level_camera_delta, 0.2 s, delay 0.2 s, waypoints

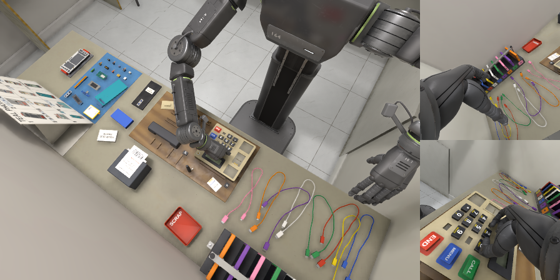R 18 866 289, 12 97 22, 85 1 -53, 16, tips 14 19 91, 14 58 91, 6 36 58, -8 34 52, -18 33 47. L 347 531 105, 0 100 0, 58 0 81, 81, tips 13 10 103, 18 -89 104, 3 -90 105, -11 -90 102, -24 -88 86. Base. Camera 1738, -3 93 36, 100 3 0

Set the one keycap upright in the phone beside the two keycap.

R487490499498513501499t500502500i499501500m500501503r500501502l500500502 L500500501500500500500 B499499500
